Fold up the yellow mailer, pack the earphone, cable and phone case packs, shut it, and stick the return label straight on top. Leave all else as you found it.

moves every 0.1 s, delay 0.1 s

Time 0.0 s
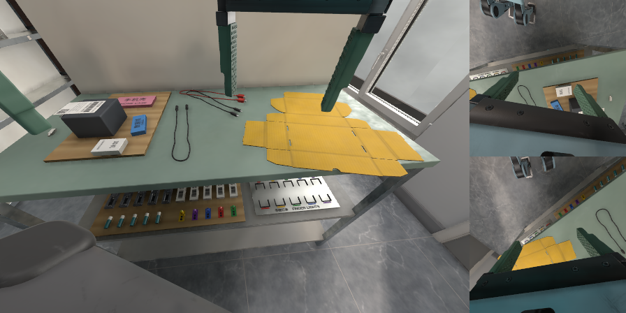C546 R516530298500600500405500532110e576509264 L427536293499600500405499532110e369503248

hold
R500498500 L500499500
R500494500e499496500 L500495500e500495499
R500489499e499491499 L500489499e500489498
R500485499e499485498 L500484499e500483497
R500481499e498481497 L500481500e501479497
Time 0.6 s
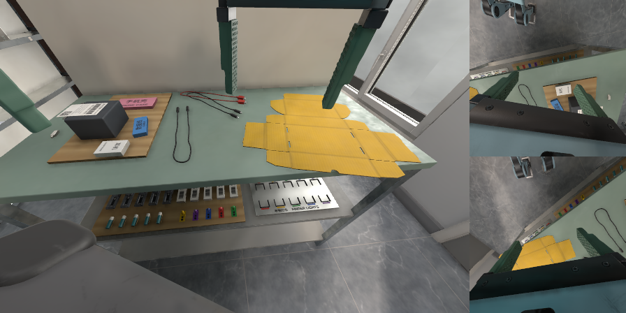C546 R516530298500600500405500532110e576510265 L427535294499600500405499532110e370503249

R499477500e497478496 L500477500501500500500e502477497
R499474500501500500500e496477496 L500475500e502476496
R500477500e497478496 L500477500e501477497
R500480500e498479497 L500479500e501479498
R500480500e498480497 L500480500e501479498
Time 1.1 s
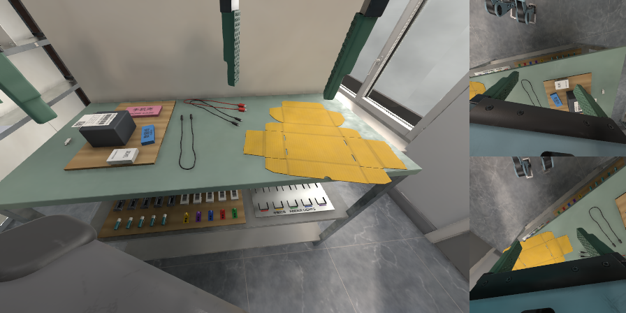C546 R517528301500600501405499532110e575510266 L428534297499600501405499532110e372502250

R500479500e497479496 L500479500e501478497
R500480499e498480497 L500481500e501479497
R500481499e498481497 L500481499e500480498
R500481500e498481497 L499482500e499480498
R500480500e498479496 L499480500e500478497
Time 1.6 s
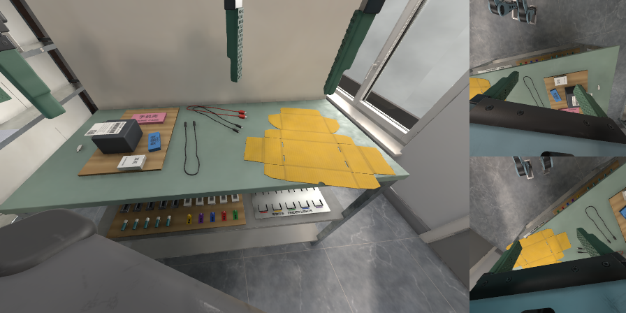C546 R518528304500600501405499532110e575510266 L429533299499600501405499532110e373501252

R500480500e498479496 L500480500e500478497
R500479500e497479496 L501479499e500478497
R500480500e497480496 L500480500501500500500e500478497
R500480499e497480496 L500480500e500477496
R500481499501500500500e498481496 L500481500e500477496
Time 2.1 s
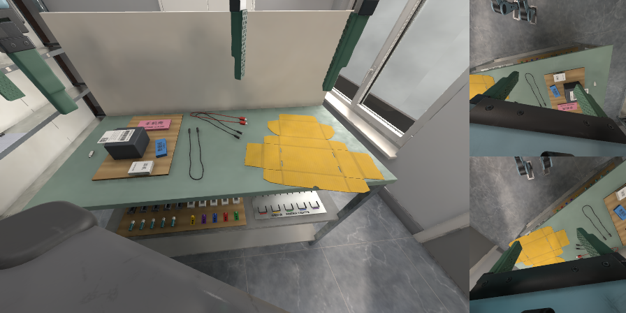C546 R520528308500600501405500532110e575509268 L431534304499600502405499532110e375500254

R500481500e497481495 L500482499e500477497
R500481500e496480495 L499481499e500476496
R499480499e495480494 L499480500e500475496
R500481500e495480494 L500481500e501474496
R500481501e494480493 L500482500e501474496
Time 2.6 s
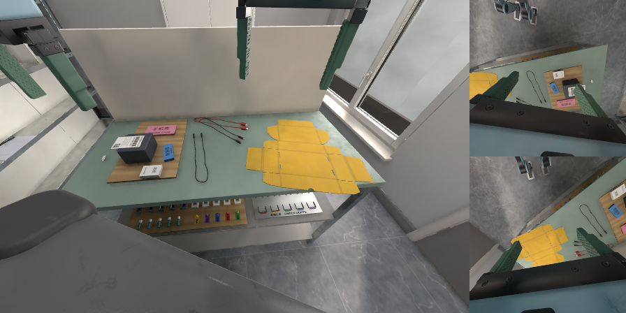C546 R521530314500600502405499532110e576512272 L433536309499600502405499532110e378501259

R500483501e493480492 L500483501e501473496
R500488501499500500500e494483491 L500487502e502473497
R501494502e495488493 L501492502499500500500e502478499
R501500503499500500500 L501498502
R501503503 L501502502499500500500
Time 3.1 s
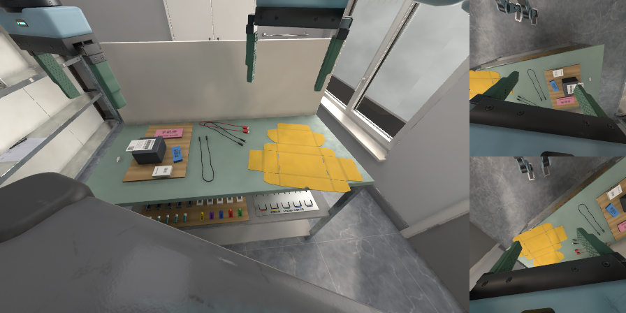C546 R525536325500600501405500532110e576515278 L437542320499600501405499532110e382499267

hold
hold
R500497498500500500500
R500498498
R500499500
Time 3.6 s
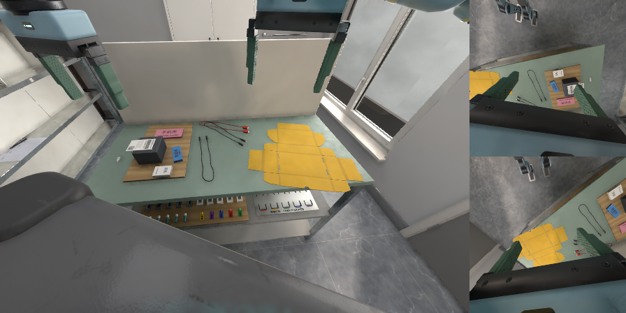C546 R525537325500600500405500532110e576515278 L437542320499600500405499532110e382498268

R502501502501502501500 L500499501
R505505503501505501500
R509510505501508502500
R512515507502511503500e517515502
R516520509502515505500e523520502
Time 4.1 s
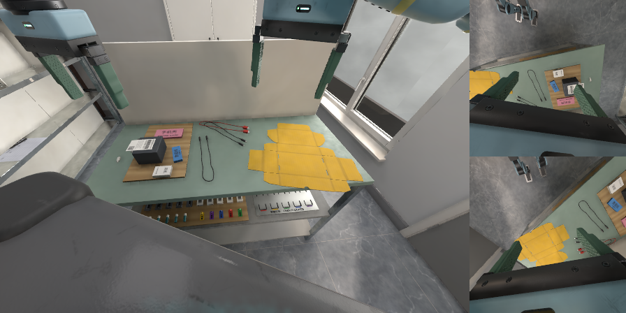C546 R528540327497600501409497541110e579517278 L437542320499600500405499532110e383498268

R518524509502518506500e526521501
R521530509502521506500e530526499
R523533509502523507500e532529497
R525536507501525508500e535533493
R526540504501527508500e536536490
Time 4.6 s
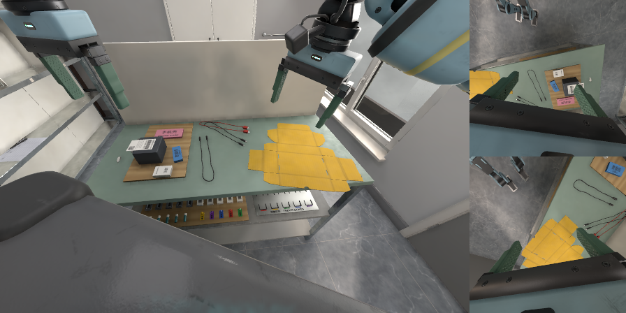C546 R539557332487599508432486572110e594531278 L437542321499600500405499532110e383498268

R526542501501529509500e536537485
R526544497500530510500e536539481
R525544493499530510500e534538477
R524546488498530510500e533538473
R522543484498530510500e531535469
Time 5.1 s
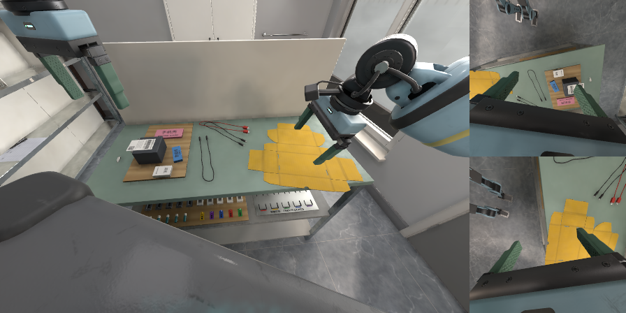C546 R553581330477596518484478596110e614552269 L437542321499600500405499532110e382498268

R519541481498529510500e528533466
R517538478498527510500e525529465
R514534476497525510500e521525464
R511531475497523509500
R509524476497520508500
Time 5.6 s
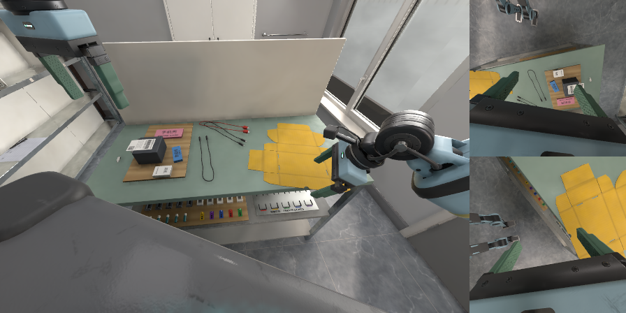C546 R563602318470591527538485591110e629569251 L437542321499600500405499532110e382498268

R507523475496518508500
R505518477497516507500
R503514480498513506500
R502510484498510505500
R501508487498507504500
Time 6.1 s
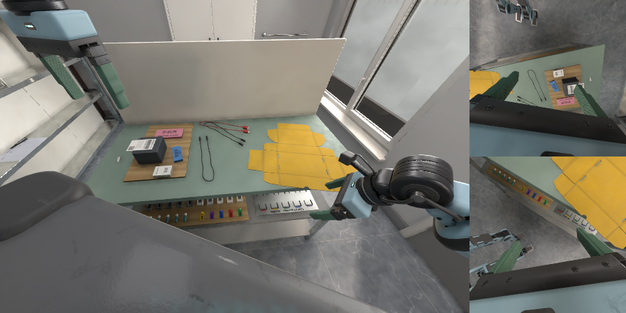C546 R566612306467589532565497576110e636576235 L437542321499600500405499532110e382498268

R500505492499504502500
R500502497499502501500
R500500499
hold
hold
hold
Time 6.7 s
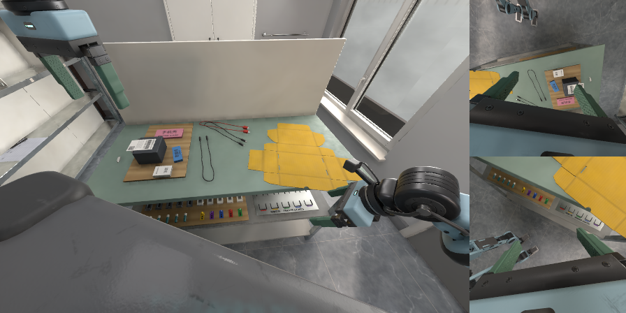C546 R566614303466588532569500572110e637577230 L437542321499600500405499532110e383498268

L499501501
L498504504501500500500
L498507507502500500500
L498510509502500500500
L497512512503500499500e498504502
L495515514504500499500e497504501
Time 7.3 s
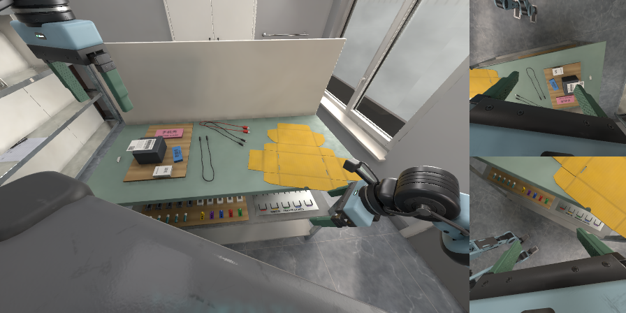C546 R566614303466588532569500572110e637577230 L436545324499600503405499532110e382499269

L494518516505501499500e496506502
L493520518505501499500e496507503
L493524519505501500500e496508504
L492526520507502500500e495508503
L492528521508503499500e493510503
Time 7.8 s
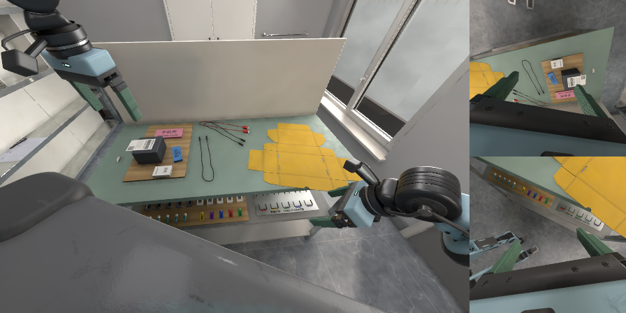C546 R566614302466588532569500572110e637577230 L432556333501599512406497534110e380502270

L491531521508504499500e493511504
L491534520507505500500e494512505
L493535519508507500500e493513504
L494537517509508499500e493514504
L496537515509509499500e492514503
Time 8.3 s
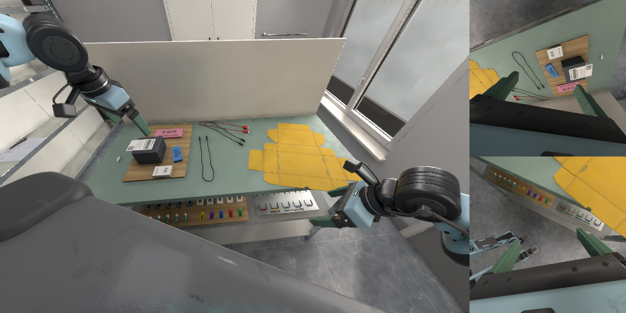C546 R566614303466588532569500572110e637577230 L428577346505596528410492544110e375511273

L498538513509511499500e493515504
L502538511510514498500e492516503
L507533509512516497500e492516501
L512526507514518497500e492516500
L518521505515520496500e493516500
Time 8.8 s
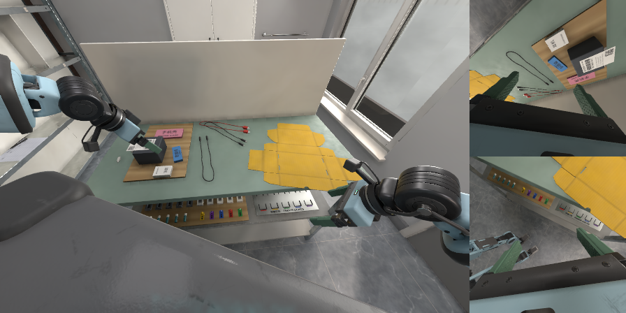C546 R566614303466588532569500572110e637577230 L429595352517589542423486562110e372518275

L524512504517523495500e493516499
L530507502519525494500e493517499
L534499500522526494500e493518499
L536493496523526494500e493520498
L536486495523524493500e494521499
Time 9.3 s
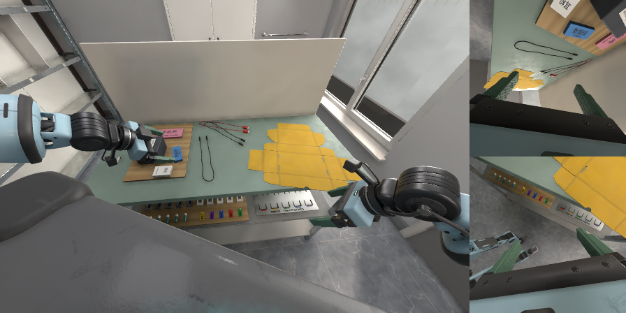C546 R566614303466588532569500572110e637577230 L445599353549567556455464582110e368527275

L535484494522523493500
L533479493523522494500
L531479492522520494500
L531479489522520495500
L530480485522520496500e500525505
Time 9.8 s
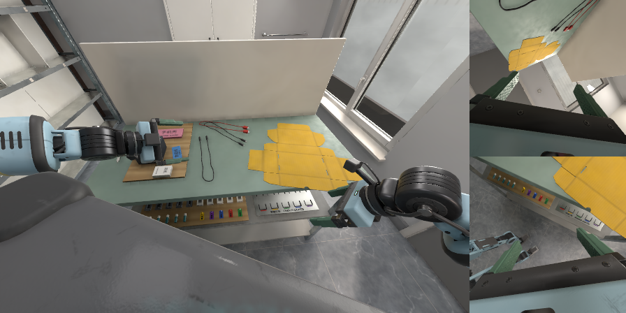C546 R566614303466588532569500572110e637577230 L463588349578536551483433573110e365539275

L530482481522521496500
L530485476523522497500
L528490473523522498500
L526492471522522499500
L523497470521521501500e505522509
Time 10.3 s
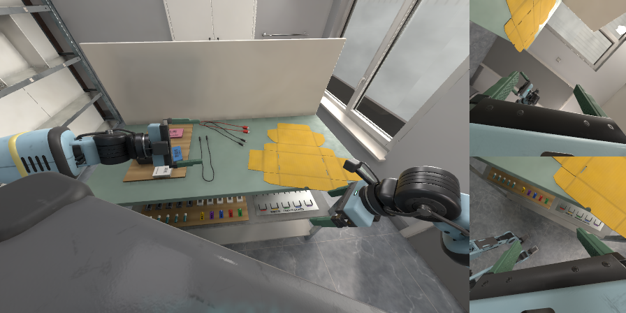C546 R566614303466588532569500572110e637577230 L481580335597513523504407537110e366555279

L522501468522521502500e507520511
L520505469522522502500e507519512
L517509469521522503500e510519513
L514513472521520505500
L512516474521519506500
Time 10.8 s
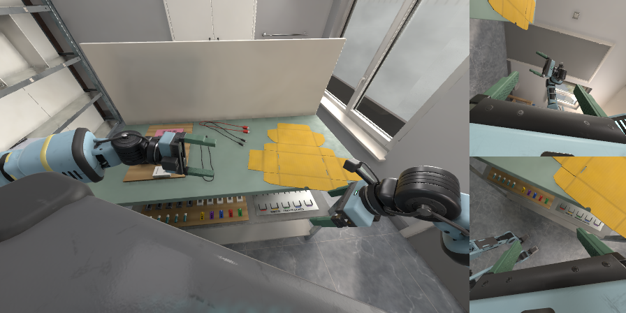C546 R566614303466588532569500572110e637577230 L491583318598516489515402492110e371566286

L510519476521519507500
L508521481520518507500
L507522485520516508500
L506523489520515509500
L504523493520514509500
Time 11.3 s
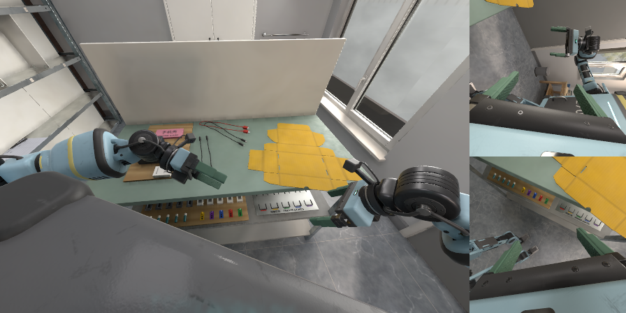C546 R566614303466588532569500572110e637577230 L496593309588536470519414453110e376572292

L503523497519513509500
L503521501519512509500
L503520504519511509500
L502518507518509509500e514508512
L501516510517507509500
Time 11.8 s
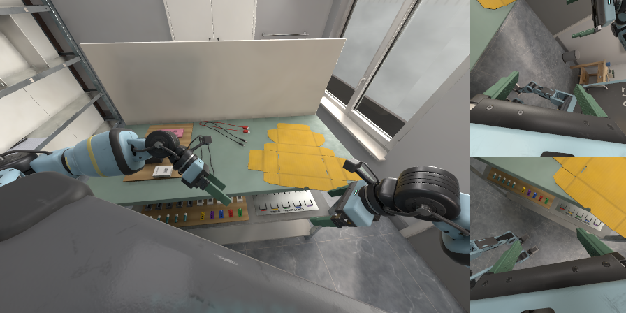C546 R566614303466588532569500572110e637577230 L498606309571564471517444419110e386576301

L501514511516507508500
L502511512515506508500
L502510513514505508500
L502508514514504507500
L501506514513504506500
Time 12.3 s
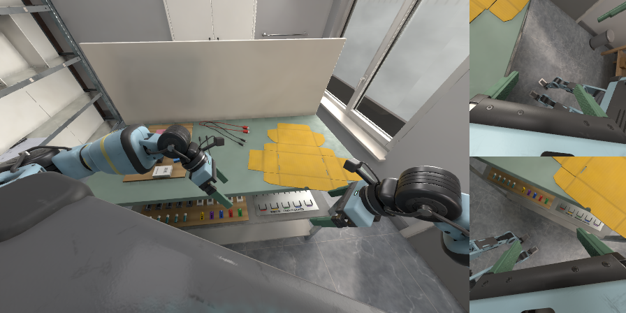C546 R566614303466588532569500572110e637577230 L498612315559579483514469406110e391578306

L501504513512503505500
L501503512510502505500
L501502512509502505500
L501501511509502504500
L502500509507501503500
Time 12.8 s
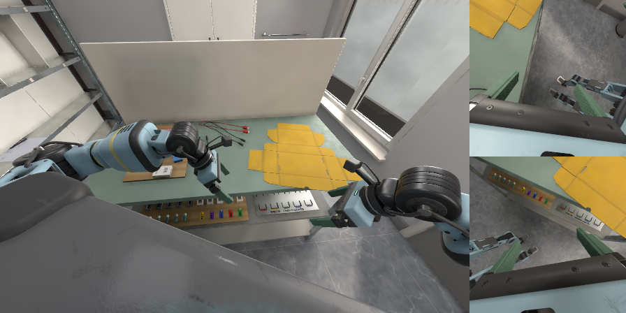C546 R566614303466588532569500572110e637577230 L499614322550587497511490401110e396577309

L501500507506500502500
L501500505504500502500
L501500503503501502500
L500500503
L500500501
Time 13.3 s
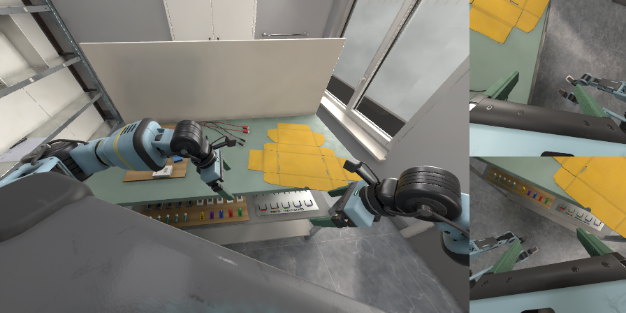C546 R566614303466588532569500572110e637577230 L500614325546588505510500401110e399577311

hold
hold
B501499501
B502496503
B504493506
B507489509
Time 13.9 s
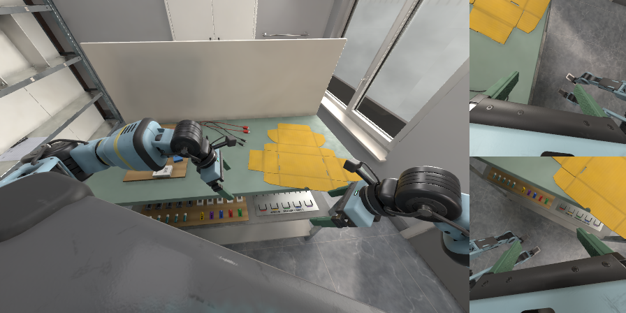C546 R566614303466588532569500572110e637577230 L500614325547588505510500401110e399577312

B510485511
B512481514
B514477517
B516475520
B518473522
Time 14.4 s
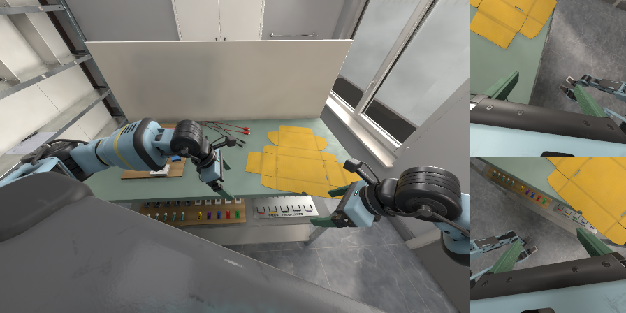C546 R566614303466588532569500572110e636577229 L500614325547588505510500401110e398577312

B519470524
B520467525
B522466527
B523465528
B523464529
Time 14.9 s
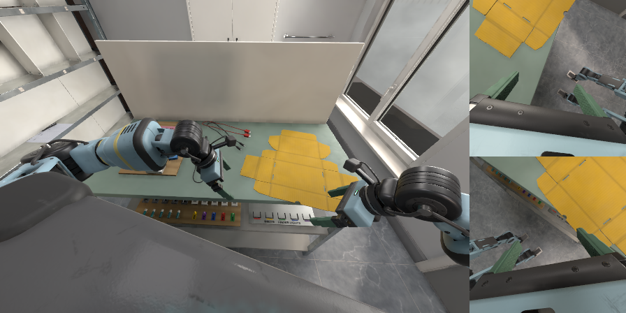C546 R566614303466588532569500572110e635577228 L500614325547588505510500401110e397577312

B524463529
B524463529
B524463529
B524464529
B523465528
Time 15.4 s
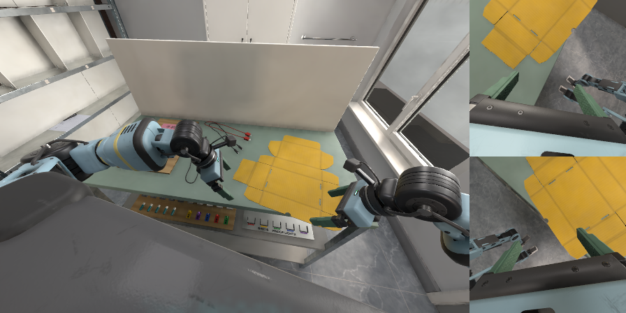C546 R566614303466588532569500572110e637577230 L500614325547588505510500401110e398577311

B522466527
B520468525
B519470523
B517472522
B516475520
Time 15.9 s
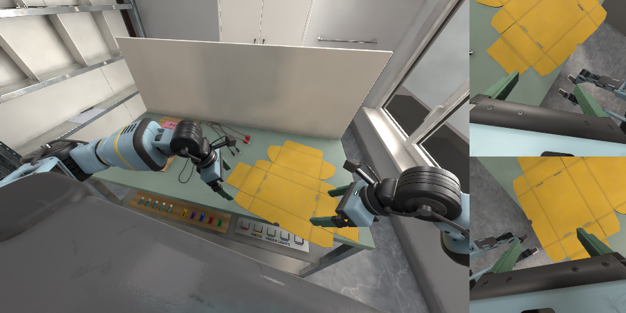C546 R566614303466588532569500572110e635577229 L500614325547588505510500401110e398577312

B513479517
B511482514
B509486511
B507489508
B505493506
